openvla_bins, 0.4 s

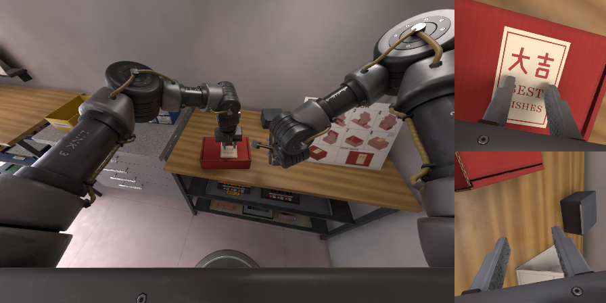R 175 -18 626, 0 -10 100, 0 -100 -10, 50. L 10 -26 713, 5 46 88, 100 -4 -4, 36. Base. Head 0 50. Camera 624, 0 -64 -77

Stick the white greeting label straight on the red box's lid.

155 126 128 125 128 128 116 128 147 119 128 128 128 83 128 128 128 128 128
